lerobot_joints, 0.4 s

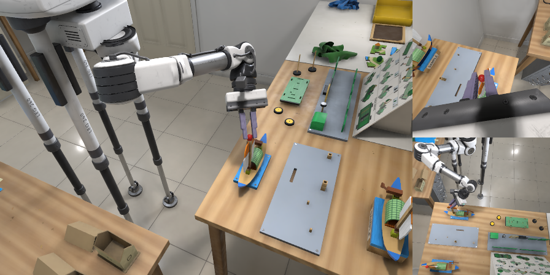R joints 55 112 -92 125 72 -105 -52, 705 -80 201, 34 -62 -71, -88 -48 0, 15. Torso joints 622. Base. Camera 874 -643 744, -35 64 -68, 91 41 -8
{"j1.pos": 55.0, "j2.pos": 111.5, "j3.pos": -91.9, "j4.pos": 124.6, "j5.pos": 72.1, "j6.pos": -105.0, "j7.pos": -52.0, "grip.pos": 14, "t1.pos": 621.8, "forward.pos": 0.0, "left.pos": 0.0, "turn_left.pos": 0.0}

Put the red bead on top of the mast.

{"j1.pos": 55.0, "j2.pos": 111.4, "j3.pos": -92.0, "j4.pos": 124.6, "j5.pos": 72.0, "j6.pos": -105.0, "j7.pos": -51.9, "grip.pos": 27, "t1.pos": 621.8, "forward.pos": 0.0, "left.pos": 0.0, "turn_left.pos": 0.0}
